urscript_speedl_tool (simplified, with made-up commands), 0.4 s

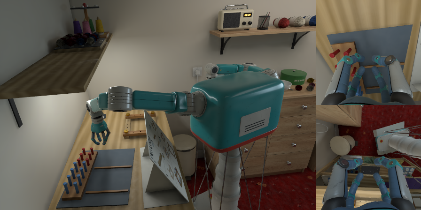R 329 645 1379, 0 100 -2, -55 -2 -83, 40, tips 0 -27 123, 27 0 123, 0 26 123, -26 0 123. L -334 676 969, 0 100 0, 77 0 64, 27, tips 0 20 123, 20 0 123, 0 -20 123, -20 0 123. Base. Camera 792, -2 44 90, 100 5 0

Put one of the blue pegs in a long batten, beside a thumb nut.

right: speedl(in_tool([0.000, 0.000, 0.000, 0.00, 0.00, 0.00]), a=5)
right: rq_move(175)
right: set_thumb([0.000, 0.000, 0.000])
right: set_index([0.000, 0.000, 0.000])
right: set_middle([0.000, 0.000, 0.000])
right: set_ring([0.000, 0.000, 0.000])
left: speedl(in_tool([-0.027, -0.227, 0.009, 0.01, 0.01, -0.35]), a=5)
left: rq_move(199)
left: set_thumb([0.000, 0.000, 0.000])
left: set_index([0.000, 0.000, 0.000])
left: set_middle([0.000, 0.000, 0.000])
left: set_ring([0.000, 0.000, 0.000])
set_base([0.000, 0.000, 0.000])
